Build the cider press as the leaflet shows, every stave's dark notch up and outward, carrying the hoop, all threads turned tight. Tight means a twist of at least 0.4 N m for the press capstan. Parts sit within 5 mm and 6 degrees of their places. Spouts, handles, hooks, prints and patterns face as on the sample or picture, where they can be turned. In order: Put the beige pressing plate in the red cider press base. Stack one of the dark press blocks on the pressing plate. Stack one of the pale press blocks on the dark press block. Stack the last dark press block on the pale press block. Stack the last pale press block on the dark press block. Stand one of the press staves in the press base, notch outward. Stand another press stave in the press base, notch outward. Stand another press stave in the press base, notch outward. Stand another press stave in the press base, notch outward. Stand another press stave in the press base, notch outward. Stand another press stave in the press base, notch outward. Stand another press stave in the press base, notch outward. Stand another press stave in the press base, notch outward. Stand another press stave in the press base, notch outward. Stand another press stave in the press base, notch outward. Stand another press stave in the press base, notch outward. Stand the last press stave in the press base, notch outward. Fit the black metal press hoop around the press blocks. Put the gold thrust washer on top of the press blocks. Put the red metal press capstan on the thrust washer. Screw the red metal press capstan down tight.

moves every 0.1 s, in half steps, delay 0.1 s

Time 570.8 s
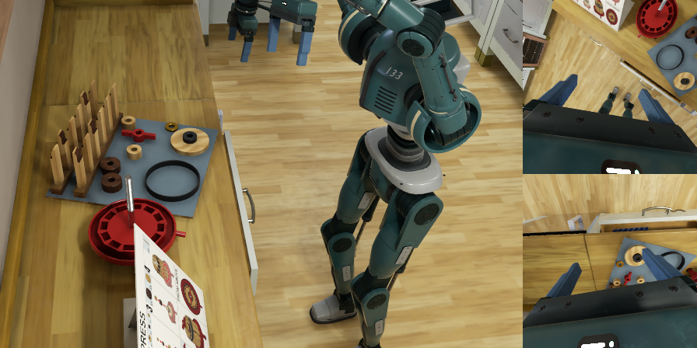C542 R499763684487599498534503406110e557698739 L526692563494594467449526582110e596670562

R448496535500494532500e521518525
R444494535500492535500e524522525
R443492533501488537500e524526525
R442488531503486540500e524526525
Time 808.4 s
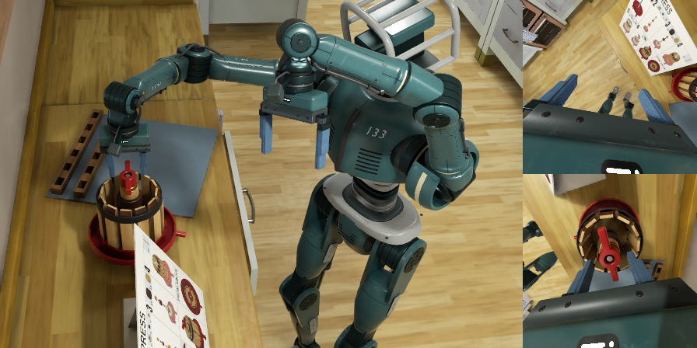C542 R439763540500600500401500484060e471727606 L528692477506594466423526559110e593671501

R500514500500500500460
R500506500500500500460
R500500500500500500460
R500500500499500498461
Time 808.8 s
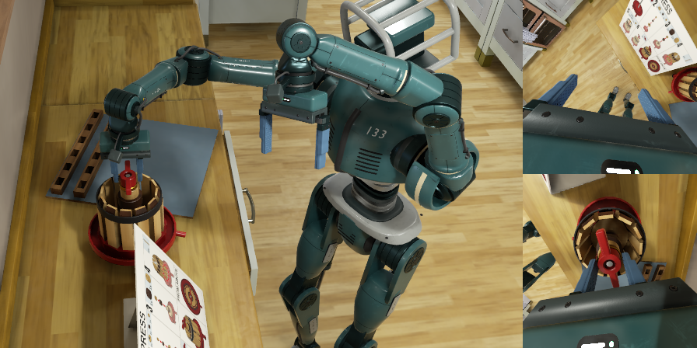C542 R439768540500600500401500484040e471728606 L528692477506594466423526559110e593671501

hold
hold
hold
R500500500500526500500e501492502
R500500500500554500500
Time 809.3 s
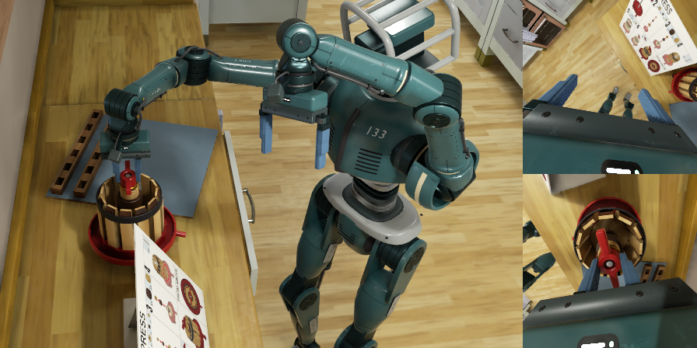C542 R439768540500600500401500484036e471728606 L528692477506594466423526559110e593671501

R502500499500578500500
R502500499500592500500
R502500499500598500500
R501500497500600500500
